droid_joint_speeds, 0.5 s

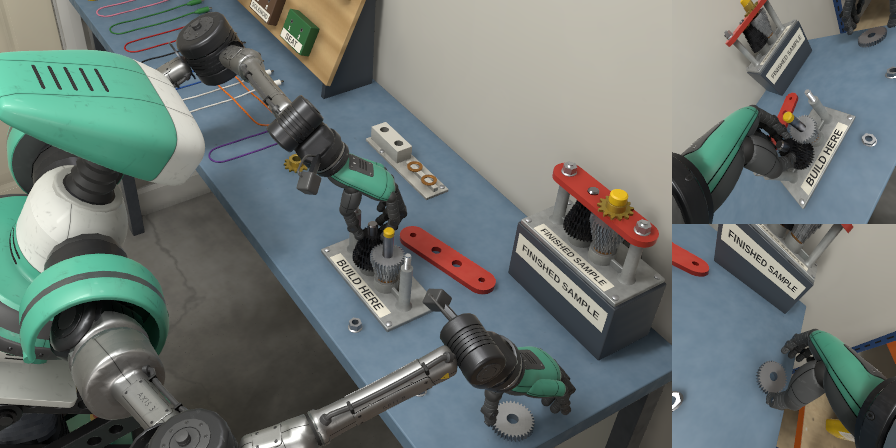R joints -25 105 67 81 101 -66 -5, 655 -459 40, 2 1 -100, 98 17 2, 69, tips 15 5 124, 21 89 126, 4 89 125, -12 89 122, -28 91 109. L joints 143 9 -85 91 79 -82 68, 564 -132 89, 4 -2 -100, -95 29 -4, 23, tips 15 -29 124, 21 -66 126, 4 -67 125, -12 -61 122, -28 -63 109. Torso joints 27. Base. Camera 206 -1052 1001, 23 70 -67, 95 -31 1

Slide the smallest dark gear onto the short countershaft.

[-0.02, -0.06, -0.03, 0.07, -0.02, 0.06, 0.01, 0.29, 0.000, 0.000, 0.000, 0.000, 0.000, 0.000, 0.000, 0.000, 0.000, 0.000, 0.000, 0.000, 0.000, 0.000, 0.000, 0.01, 0.00, 0.01, -0.02, 0.01, -0.01, -0.01, 0.77, -0.002, 0.022, 0.004, 0.001, -0.013, 0.003, 0.000, -0.008, 0.002, 0.000, 0.000, 0.000, 0.000, 0.000, 0.000, 0.000, 0.000, 0.000, 0.000]
